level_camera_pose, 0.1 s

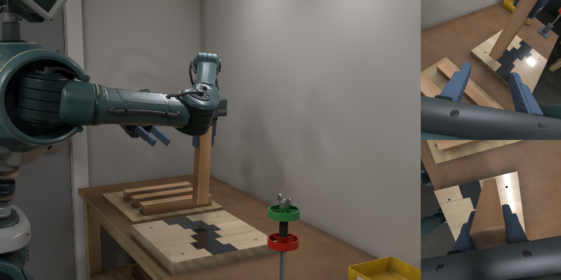R -19 306 1514, -5 100 8, 89 1 46, 34. L -151 334 1662, 70 48 -53, -53 -15 -83, 58. Base. Camera 549, 0 20 98, 100 0 0
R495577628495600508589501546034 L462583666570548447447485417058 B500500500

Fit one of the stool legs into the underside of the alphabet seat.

R499579629500600501589500546000 L461586671572556459460484410058
